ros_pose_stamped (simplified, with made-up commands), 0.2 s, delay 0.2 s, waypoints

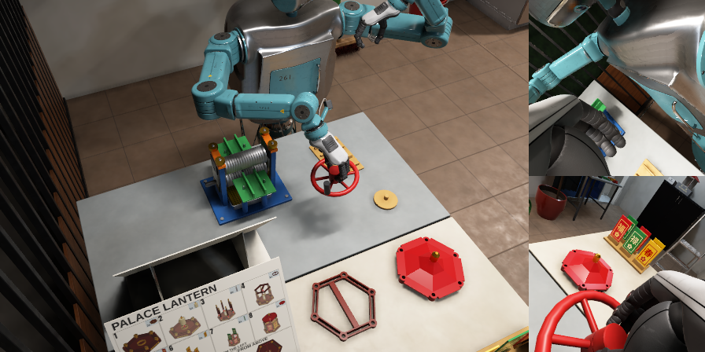R 632 -112 235, -3 14 -99, 97 24 0, 25, tips 16 25 124, 19 65 125, 4 65 126. L 285 192 372, 0 0 -100, 18 98 0, 38, tips 15 -20 124, 21 -74 125, 4 -73 125. Base. Camera 1349 -648 1246, -59 26 -76, 40 91 0
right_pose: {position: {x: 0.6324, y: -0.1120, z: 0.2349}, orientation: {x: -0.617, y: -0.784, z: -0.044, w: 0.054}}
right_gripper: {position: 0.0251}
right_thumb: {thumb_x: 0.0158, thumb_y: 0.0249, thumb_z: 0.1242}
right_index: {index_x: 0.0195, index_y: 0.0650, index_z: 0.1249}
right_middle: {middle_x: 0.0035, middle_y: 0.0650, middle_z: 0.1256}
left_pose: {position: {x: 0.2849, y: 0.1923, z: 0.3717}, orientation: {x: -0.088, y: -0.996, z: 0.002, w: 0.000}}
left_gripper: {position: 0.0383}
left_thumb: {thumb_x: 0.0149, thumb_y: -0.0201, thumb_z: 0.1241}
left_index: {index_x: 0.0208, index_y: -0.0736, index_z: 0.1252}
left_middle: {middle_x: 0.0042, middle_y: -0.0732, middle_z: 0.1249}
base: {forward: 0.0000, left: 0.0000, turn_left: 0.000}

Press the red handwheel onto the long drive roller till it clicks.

right_pose: {position: {x: 0.6197, y: -0.2091, z: 0.2444}, orientation: {x: -0.658, y: -0.739, z: -0.094, w: 0.107}}
right_gripper: {position: 0.0109}
right_thumb: {thumb_x: 0.0207, thumb_y: 0.0684, thumb_z: 0.1033}
right_index: {index_x: 0.0200, index_y: 0.0377, index_z: 0.1131}
right_middle: {middle_x: 0.0048, middle_y: 0.0484, middle_z: 0.1181}
left_pose: {position: {x: 0.2854, y: 0.1923, z: 0.3712}, orientation: {x: -0.094, y: -0.996, z: 0.001, w: 0.003}}
left_gripper: {position: 0.0384}
left_thumb: {thumb_x: 0.0149, thumb_y: -0.0196, thumb_z: 0.1243}
left_index: {index_x: 0.0203, index_y: -0.0732, index_z: 0.1254}
left_middle: {middle_x: 0.0041, middle_y: -0.0731, middle_z: 0.1249}
base: {forward: -0.0003, left: -0.0007, turn_left: 0.000}
